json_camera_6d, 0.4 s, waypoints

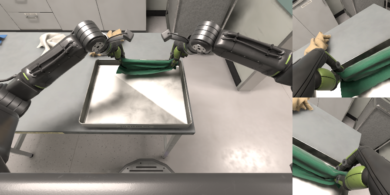R 114 -151 607, -17 54 82, 1 -84 55, 0, tips 15 37 125, 25 48 125, 6 50 125, -10 43 56, -22 42 51. L -103 -150 608, 18 54 82, -1 83 -55, 0, tips 7 -55 118, 25 -48 125, 6 -67 123, -10 -43 56, -22 -42 51. Base. Head 0 58. Camera 1327, 0 -53 -85
{"right": {"position": [0.114, -0.151, 0.607], "rotation": [-0.985, -0.107, -0.138, 0.014, -0.836, 0.548], "gripper": 0.000, "thumb": [0.015, 0.037, 0.125], "index": [0.025, 0.048, 0.125], "middle": [0.006, 0.050, 0.125], "ring": [-0.010, 0.043, 0.056], "little": [-0.022, 0.042, 0.051]}, "left": {"position": [-0.103, -0.150, 0.608], "rotation": [0.983, -0.093, -0.156, -0.008, 0.835, -0.551], "gripper": 0.000, "thumb": [0.007, -0.055, 0.118], "index": [0.025, -0.048, 0.125], "middle": [0.006, -0.067, 0.123], "ring": [-0.010, -0.043, 0.056], "little": [-0.022, -0.042, 0.051]}, "base": [0.000, 0.000, 0.000], "head": [0.000, 1.013]}

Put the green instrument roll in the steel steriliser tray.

{"right": {"position": [0.115, -0.144, 0.625], "rotation": [-0.985, -0.103, -0.142, 0.013, -0.851, 0.525], "gripper": 0.000, "thumb": [0.020, 0.076, 0.106], "index": [0.017, 0.031, 0.117], "middle": [0.005, 0.035, 0.116], "ring": [-0.010, 0.044, 0.055], "little": [-0.021, 0.041, 0.051]}, "left": {"position": [-0.104, -0.144, 0.625], "rotation": [0.983, -0.088, -0.160, -0.009, 0.850, -0.527], "gripper": 0.000, "thumb": [0.019, -0.073, 0.108], "index": [0.018, -0.032, 0.117], "middle": [0.006, -0.061, 0.121], "ring": [-0.010, -0.043, 0.056], "little": [-0.021, -0.041, 0.052]}, "base": [0.000, 0.000, 0.000], "head": [0.000, 1.012]}
